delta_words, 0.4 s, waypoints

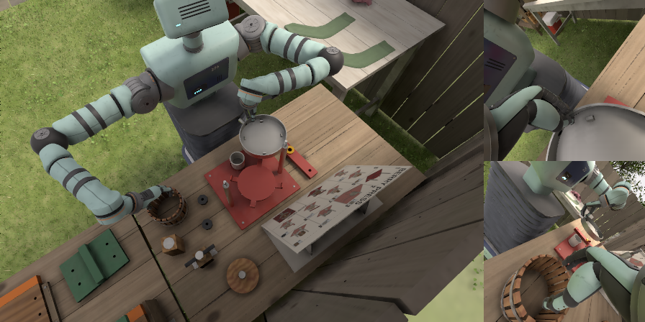R -321 830 261, 0 100 0, 75 0 66, 64, tips 13 1 104, 18 78 105, 4 78 105. L -3 834 583, 17 94 -31, 42 -35 -83, 0, tips 13 -36 104, 18 -45 105, 4 -46 105. Base. Camera 966, -5 90 43, 100 5 0

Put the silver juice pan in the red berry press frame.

R open 1t500500500i500500500m500500499 L left 43 down 6 near 69 cw 11 tipleft 1t505464476i498524486m500516490 B500500500
